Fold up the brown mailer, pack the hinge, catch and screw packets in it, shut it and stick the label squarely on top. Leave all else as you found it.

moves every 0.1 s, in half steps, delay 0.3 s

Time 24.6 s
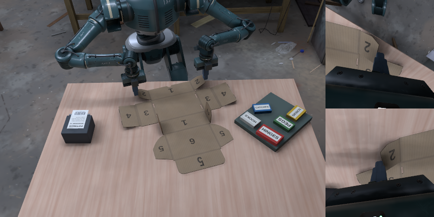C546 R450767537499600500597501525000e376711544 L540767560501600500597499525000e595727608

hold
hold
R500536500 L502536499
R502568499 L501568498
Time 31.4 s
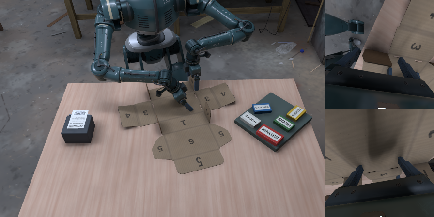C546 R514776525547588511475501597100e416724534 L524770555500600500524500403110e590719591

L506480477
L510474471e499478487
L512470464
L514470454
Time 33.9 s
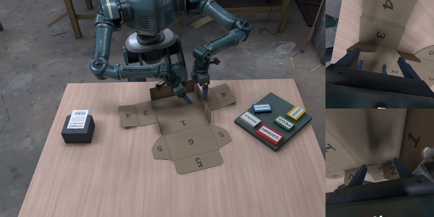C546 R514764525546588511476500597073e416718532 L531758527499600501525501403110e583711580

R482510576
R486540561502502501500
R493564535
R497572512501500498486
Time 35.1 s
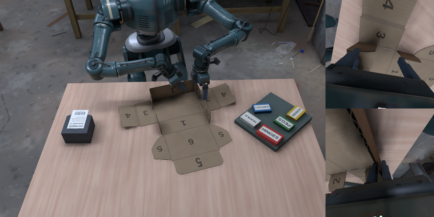C546 R509768543546588511477500597013e410721534 L531758527499600501525501403110e583710580

hold
hold
hold
R501504496
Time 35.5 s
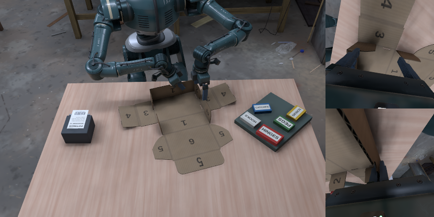C546 R509768543546588511476500597003e410721534 L531758527499600501525501403109e583711580

R501512496
R501522498
R501524498
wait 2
L501494498500502500500
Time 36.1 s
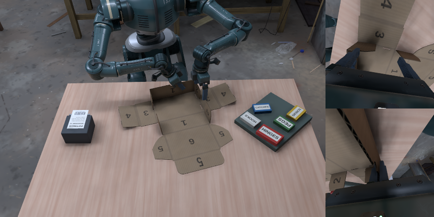C546 R509768543546588510476501597003e410721534 L531758527500600500525500403109e583710580

L503480490
L511480459
L518494432
L519502418
R501526498 L519506418
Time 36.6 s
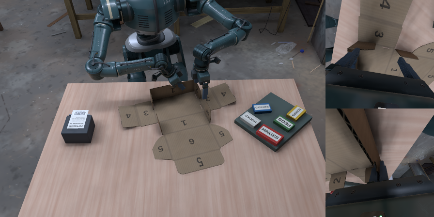C546 R509768543546588511476501597003e410721534 L531755525500600500524500403110e583710579

L519522428
L514542446
L508564469
L503574488e490522499
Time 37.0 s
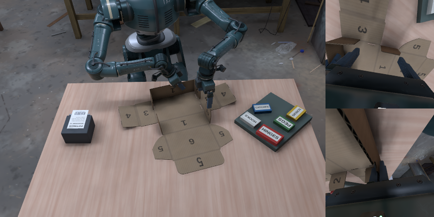C546 R509768543546588511476501597003e410721534 L535756509499600500524500403110e576707573

L501552496e496516501
L501520498
hold
hold
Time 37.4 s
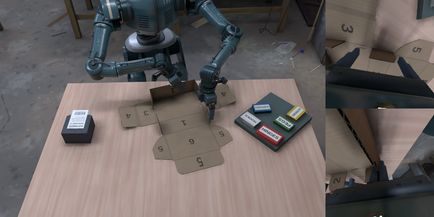C546 R509768543546588511476501597003e410721534 L537769504500600500524500403110e571711570

hold
hold
hold
L503504497
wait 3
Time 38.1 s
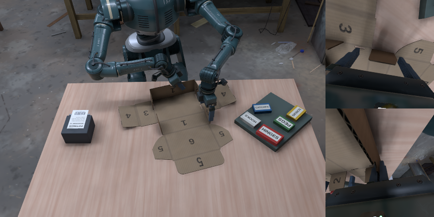C546 R509768543546588511476501597003e410722534 L537769504500600500524500403110e571712570

L498502514
L498500531500498500500
L501492527
L498484522
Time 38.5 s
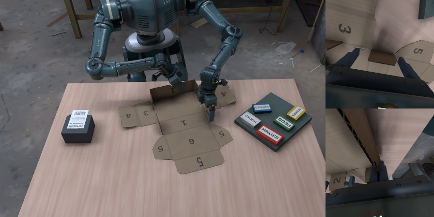C546 R509768543546588511476501597003e410722534 L537770504500600500524500403110e571712570

L493480527
L491476533
L489476541
L488480546
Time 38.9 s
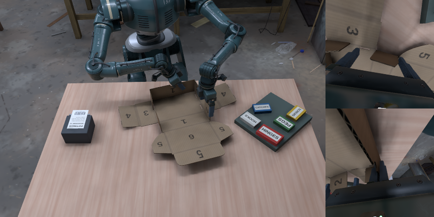C546 R509768543546588511476500597003e410722534 L537766508500600498525498403110e575712573

L489486551
L489492551
L489498551
L489504549
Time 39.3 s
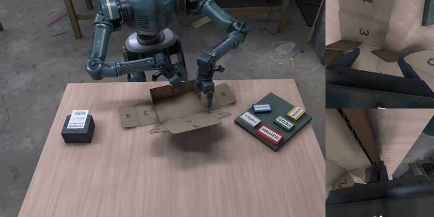C546 R509768543546588511476501597003e410722534 L535760515500600497525497403110e579710576

L492508539
L494512530506500500487
L494514521
L496516515506500502473
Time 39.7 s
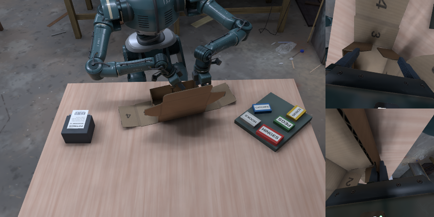C546 R509768543546588511476501597003e410722534 L532757525500600497525497403110e583710580

L499516512
L500514506504500501476
L502514501e500498500
L503518495
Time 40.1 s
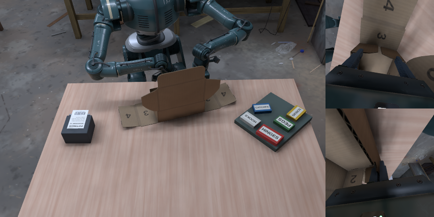C546 R509768543546588511476500597003e410722534 L531758529500600499525499403087e585711581

hold
hold
R500516500499502502513
R500504500
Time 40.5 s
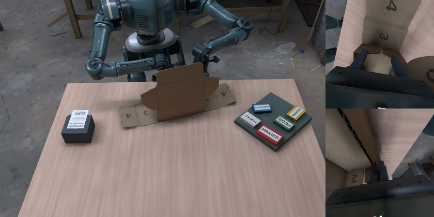C546 R509768543546588512476500597003e410721534 L531758531499600501524501403068e585711581

R496478499
R495442497
R491430494
R487434493500502500484
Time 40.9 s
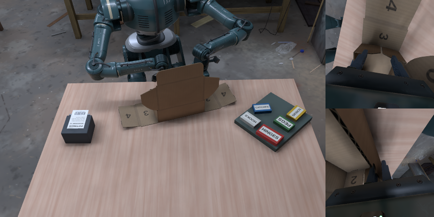C546 R509768543545588512476499597016e411722534 L531758530499600501524501403067e585711581

R469458486503514503500
R449486474506528508500
R438500467505534512500
R436500467505534512500e449480507
